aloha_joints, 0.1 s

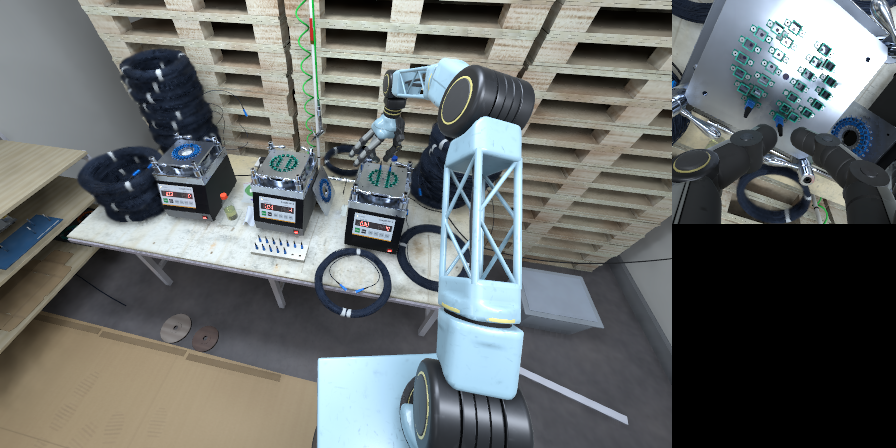R joints 12 52 20 63 -13 68 -97, 907 -14 344, -2 6 -100, -22 97 6, 12, tips 0 -19 176, 30 117 163, 0 16 178, -30 117 163. Torso joints 586. Base. Head -2 50. Camera 18 200 989, 65 -2 -76, -4 -100 0
[0.212, 0.903, 0.348, 1.105, -0.225, 1.188, -1.701, 0.08, 0.000, -0.019, 0.176, 0.030, 0.117, 0.163, 0.000, 0.016, 0.178, -0.030, 0.117, 0.163, 0.586, 0.000, 0.000, 0.000, -0.036, 0.865]

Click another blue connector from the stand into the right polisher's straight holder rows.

[0.196, 0.831, 0.354, 1.191, -0.222, 1.175, -1.669, 0.08, 0.000, -0.019, 0.176, 0.030, 0.124, 0.158, 0.000, 0.016, 0.178, -0.030, 0.124, 0.157, 0.586, 0.000, 0.000, 0.000, -0.036, 0.865]
